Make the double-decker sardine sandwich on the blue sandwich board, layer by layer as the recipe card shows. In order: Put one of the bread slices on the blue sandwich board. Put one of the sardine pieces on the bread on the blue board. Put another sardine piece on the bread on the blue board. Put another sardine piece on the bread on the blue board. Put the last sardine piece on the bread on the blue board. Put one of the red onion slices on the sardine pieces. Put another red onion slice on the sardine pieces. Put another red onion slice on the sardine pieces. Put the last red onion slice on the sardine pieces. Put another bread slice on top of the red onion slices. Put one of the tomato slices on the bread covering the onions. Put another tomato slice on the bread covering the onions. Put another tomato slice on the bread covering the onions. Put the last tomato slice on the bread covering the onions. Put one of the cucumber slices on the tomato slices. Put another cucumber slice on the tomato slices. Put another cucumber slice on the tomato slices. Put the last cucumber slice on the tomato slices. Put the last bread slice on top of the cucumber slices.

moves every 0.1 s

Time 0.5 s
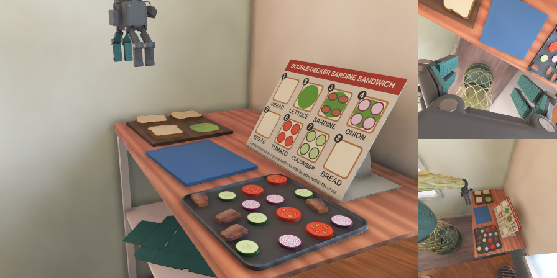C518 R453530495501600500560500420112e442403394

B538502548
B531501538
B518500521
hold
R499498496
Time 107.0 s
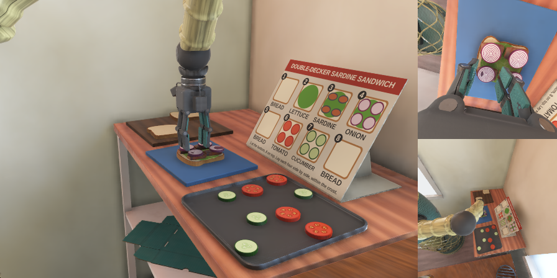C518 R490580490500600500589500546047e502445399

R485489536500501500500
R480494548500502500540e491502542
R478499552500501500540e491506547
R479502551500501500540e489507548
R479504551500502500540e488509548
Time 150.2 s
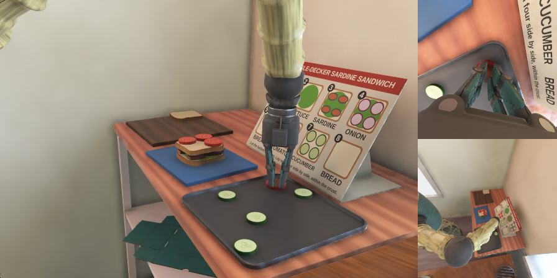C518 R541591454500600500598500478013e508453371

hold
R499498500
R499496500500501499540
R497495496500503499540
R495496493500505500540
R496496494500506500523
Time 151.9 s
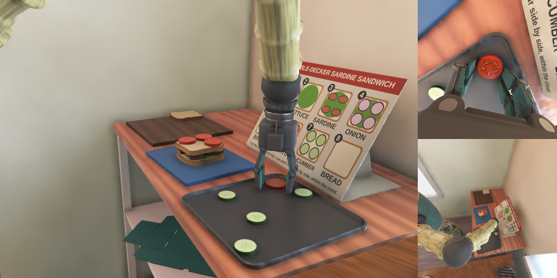C518 R540593451500600500595500469057e507452371

R499502500e501501501
Re501501500
hold
hold
R499501500500500500490
hold
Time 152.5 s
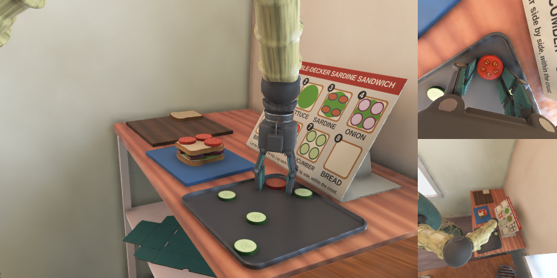C518 R540593451500600500595500469057e507452371

hold
R500502500
R500502500500500500497
R500500500
R500496500
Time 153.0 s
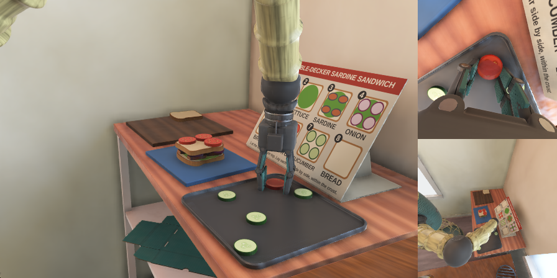C518 R539593451500600500595500469046e507452371

R499490500
R498483501
R494476504500499500500
R488472509500498500500e491487494
R478473516e490484501
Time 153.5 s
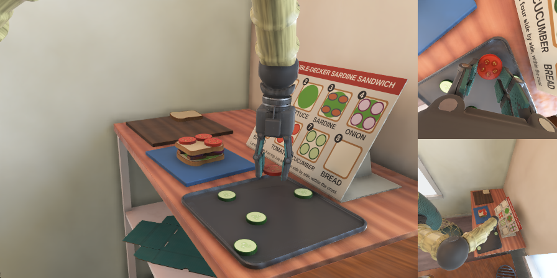C518 R538585452500600500595500470045e504447368

R468477521500499500500e489482510
R463482526500498500500e490481518
R461488527e491484522
R461492527500499501500e492486525
R461495526500498501500e492488527
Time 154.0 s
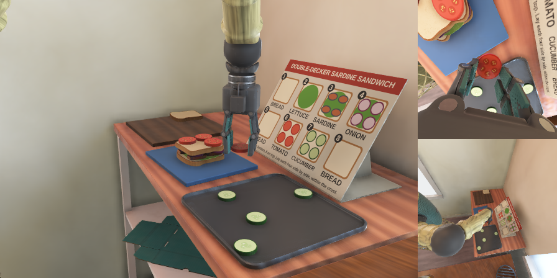C518 R518575466501600500596499473045e498437378

R460497526e492489529
R460499527500499500500e491491530
R463501526500499500500e492493530
R465502523500498501500
R473503518
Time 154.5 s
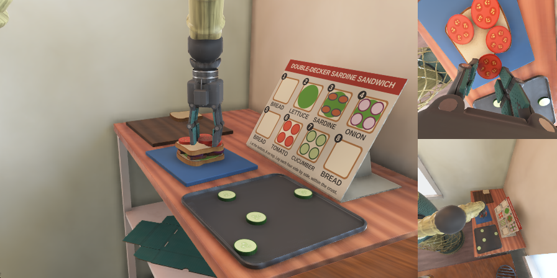C518 R499574479501600499597499475045e493432395

R481504513501499500500
R489503508501499500500
R495501504
R498500501
hold
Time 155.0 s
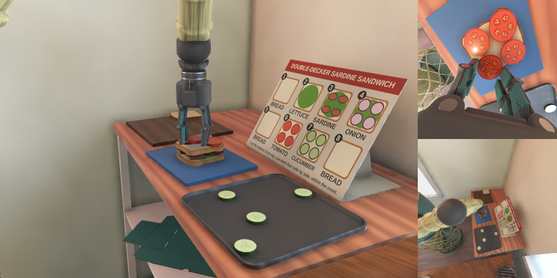C518 R491576484500600500597500477045e491431401

R500499500500499500500
R500499500
hold
hold
R501505498
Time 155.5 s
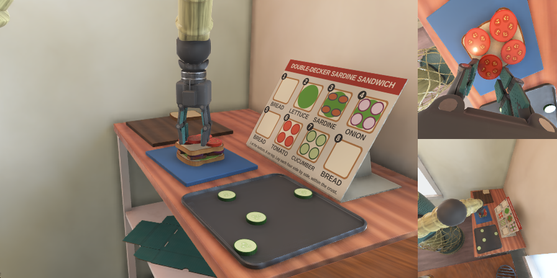C518 R491576484500600500598500478045e491431401

R501510497
R501510498
R500507499e504505502
R499504501
R498503502
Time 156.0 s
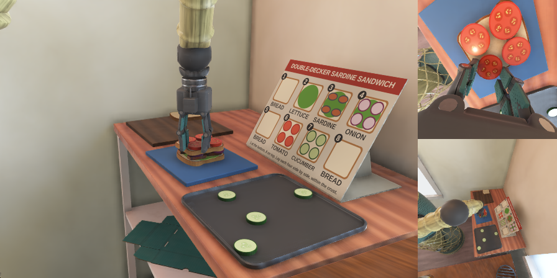C518 R491580483500600500597500478045e493433403

R498501503
R499500502500500500510
hold
hold
hold
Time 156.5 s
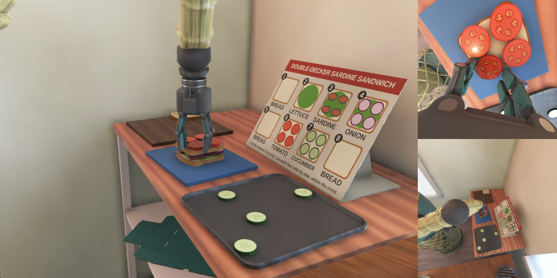C518 R491581484500600500597500478055e493433404

R499498500
R499493500
R500488499
R503485491
R507485481
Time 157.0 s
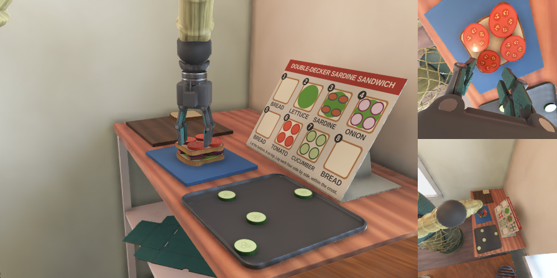C518 R492575481500600500598500478055e492431399

R513489468e501496462
R517496456500500500493e503500454
R519501452e504503453
R519505452499500500500e503505456
R518510453e503507460
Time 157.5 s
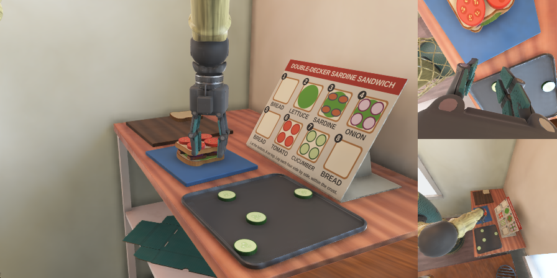C518 R501574460500600501597500478048e493431375

R518514454e503509463
R517518458e503510470
R515522463e504511478
R511520474e505509487
R507516483
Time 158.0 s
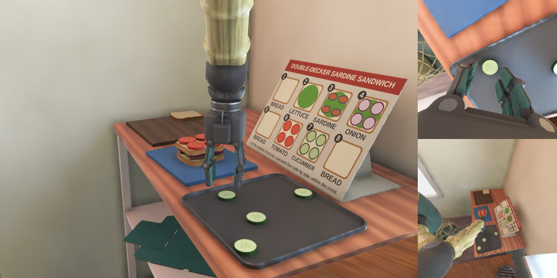C518 R510585438500600500597500478048e496437359

R503510491
R501505496
R500502499
hold
hold
hold
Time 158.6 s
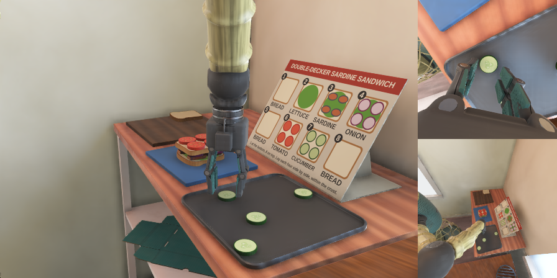C518 R510587436500600500597500478048e497438359

R499507501
R499514501
R499514501
R500510501e505505505
R499506500e503504502
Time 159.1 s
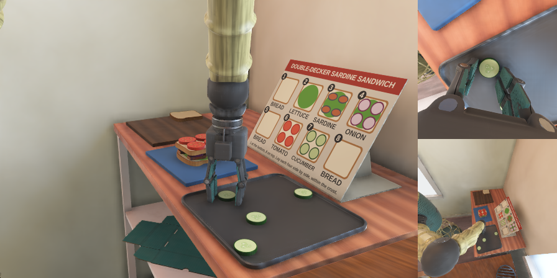C518 R510593436500600499597500478048e499440364

Re501502501
hold
R500502500
R500502500500500500490
hold
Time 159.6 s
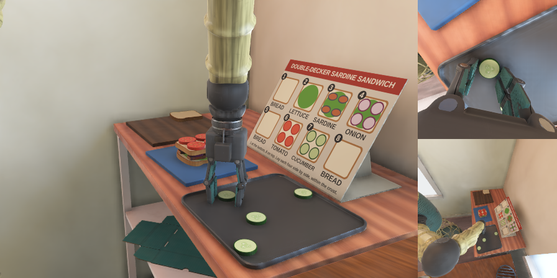C518 R510593436500600500598500478044e499440364

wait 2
R500502500
R500499500
R500496500
R499488500
R499480502
